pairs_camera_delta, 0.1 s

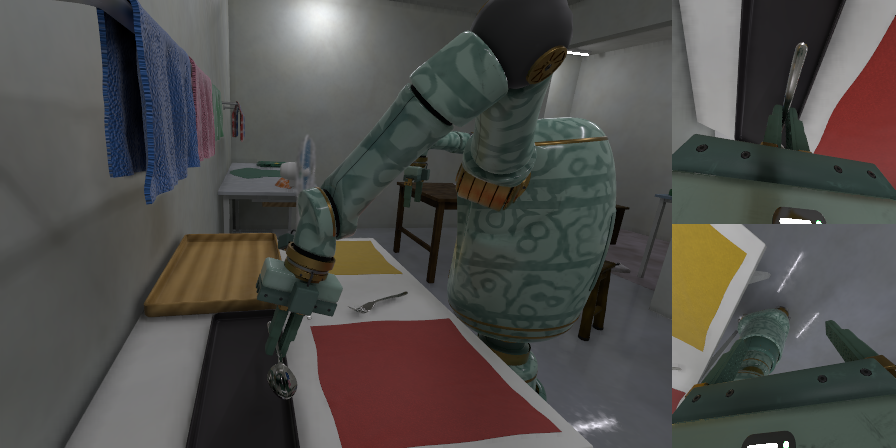R 264 -79 1226, -5 96 26, 48 -20 85, 110. L -86 178 519, -35 92 16, 90 29 32, 7. Base. Camera 386, 6 -96 -26

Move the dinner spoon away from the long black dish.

R: position x=+0 y=+0 z=+0 rotation rx=+0.0 ry=+0.0 rz=+0.1 | L: position x=+40 y=+3 z=+11 rotation rx=+1.2 ry=+0.3 rz=-3.8 grip=-2 | base forward=+0 left=+0 turn_left=+0.0
